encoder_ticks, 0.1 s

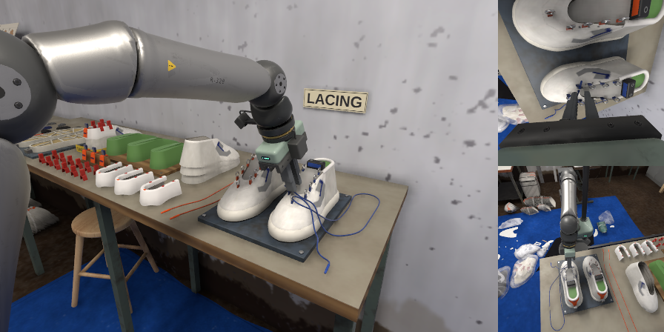R joints 7 13 -3 87 -4 58 85, 598 -105 115, 36 -13 -93, 93 -3 36, 12. Torso joints 284. Base. Camera 69 -349 374, 77 52 -36, 56 -83 0
2127,2198,2016,3034,2007,2712,3016,12,284,0,0,2048

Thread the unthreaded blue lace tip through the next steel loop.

2085,2187,2013,3039,1934,2718,3070,12,284,0,0,2048
